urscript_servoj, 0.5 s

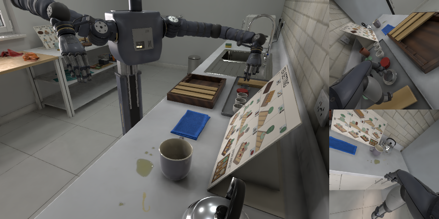R joints 34 123 -31 129 100 -45 26, 388 -411 1125, 0 0 -100, 100 0 0, 96, tips 15 -12 123, 21 106 124, 4 106 125, -13 107 122, -28 104 102. L joints 60 77 -62 78 120 -70 -67, 508 457 971, 1 -4 -100, -50 86 -4, 54, tips 15 -12 124, 24 -81 125, 7 -81 125, -10 -40 66, -21 -39 60. Torso joints 716. Base. Camera 1137 -576 1364, -71 51 -48, 58 82 0
servoj([0.5983, 2.1501, -0.5367, 2.2540, 1.7540, -0.7828, 0.4568]) # right
rq_move(0) # right
set_thumb([0.015, -0.012, 0.123]) # right
set_index([0.021, 0.106, 0.124]) # right
set_middle([0.004, 0.106, 0.125]) # right
set_ring([-0.013, 0.107, 0.122]) # right
set_little([-0.028, 0.104, 0.102]) # right
servoj([1.0473, 1.3356, -1.0794, 1.3623, 2.0880, -1.2181, -1.1679]) # left
rq_move(113) # left
set_thumb([0.015, -0.012, 0.124]) # left
set_index([0.024, -0.081, 0.125]) # left
set_middle([0.007, -0.081, 0.125]) # left
set_ring([-0.010, -0.040, 0.066]) # left
set_little([-0.021, -0.039, 0.060]) # left
set_torso([0.716])
set_base([0.000, 0.000, 0.0000])

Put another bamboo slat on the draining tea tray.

servoj([0.6010, 2.1518, -0.5392, 2.2547, 1.7558, -0.7827, 0.4547]) # right
servoj([1.1021, 1.1798, -1.0541, 0.9629, 2.0164, -1.3846, -1.3752]) # left
rq_move(114) # left
set_middle([0.006, -0.081, 0.125]) # left
set_base([0.000, 0.000, -0.0006])
